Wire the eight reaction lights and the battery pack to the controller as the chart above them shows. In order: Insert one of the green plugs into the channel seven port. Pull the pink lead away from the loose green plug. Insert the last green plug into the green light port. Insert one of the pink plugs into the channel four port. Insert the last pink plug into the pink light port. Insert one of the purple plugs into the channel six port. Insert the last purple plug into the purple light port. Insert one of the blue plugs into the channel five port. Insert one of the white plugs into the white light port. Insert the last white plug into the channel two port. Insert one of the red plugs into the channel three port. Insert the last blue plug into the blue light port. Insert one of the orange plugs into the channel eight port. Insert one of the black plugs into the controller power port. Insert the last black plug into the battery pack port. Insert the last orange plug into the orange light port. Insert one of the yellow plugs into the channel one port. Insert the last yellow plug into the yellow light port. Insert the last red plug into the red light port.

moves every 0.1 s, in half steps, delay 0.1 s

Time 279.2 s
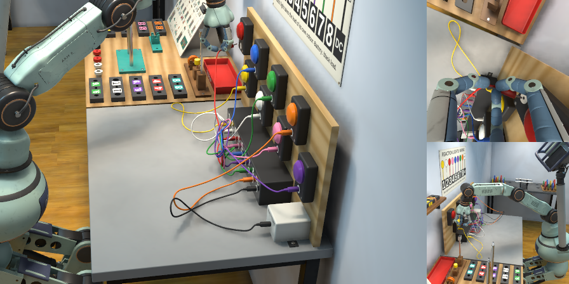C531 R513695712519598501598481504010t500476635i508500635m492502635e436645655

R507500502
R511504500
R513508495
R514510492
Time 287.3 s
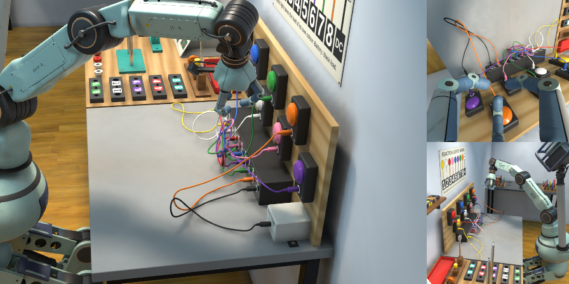C531 R517671570502593538552467579030t500477632i520512633m480512633e438632582

R502500499498500501500
hold
hold
Rt500494500i505503500m495503500
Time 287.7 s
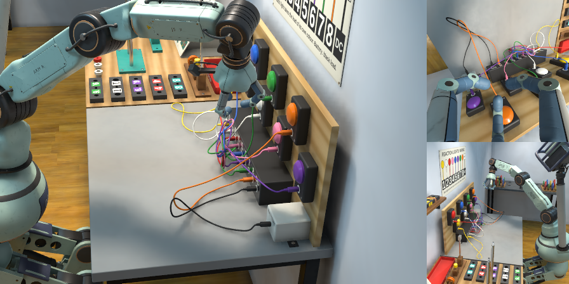C531 R517671569502593537552468579030t500477632i520512633m480512633e439633581

Rt500489504i515509510m485509510
Rt500480512i525514514m475514514
Rt500470512i530517511m470517511
Rt500464509i532518505m468518505
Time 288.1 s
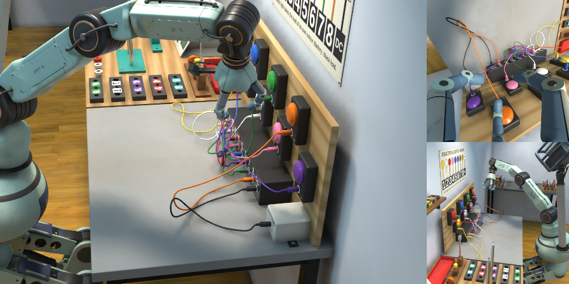C531 R517671570502593537552468579079t500456643i543525646m457525646e439633582

Rt500464504i525515502m475515502
Rt500477501i519511499m481511499
Ri509505499m491505499
Rt500495499
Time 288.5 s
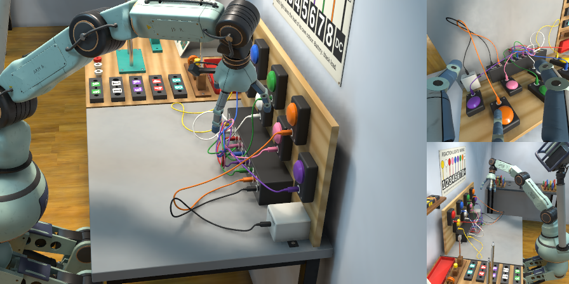C531 R517671570502593537552468579142t500421647i570541647m430540647e439633582

hold
hold
hold
hold
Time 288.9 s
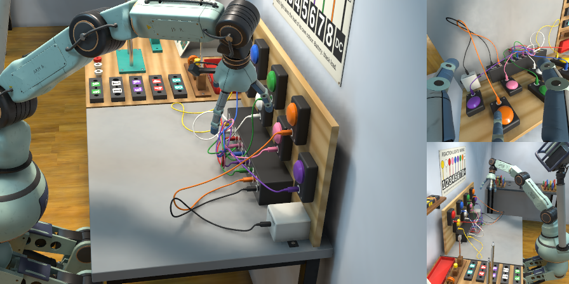C531 R517671570502593537552468579142t500418647i571541647m429541646e439633582

hold
hold
hold
hold
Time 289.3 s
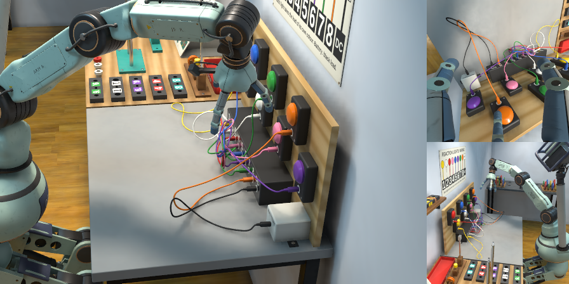C531 R517671570502593537552468579142t500418647i571541647m429541646e439633582

hold
hold
hold
hold
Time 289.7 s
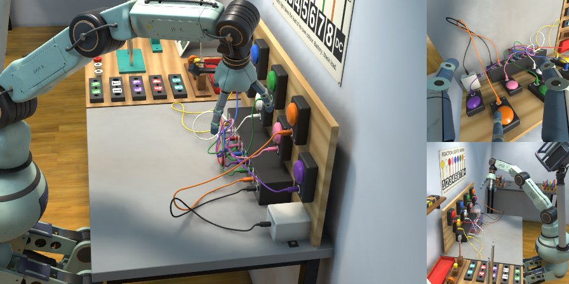C531 R517671570502593537552468579142t500418647i571541647m429541646e439633582

done
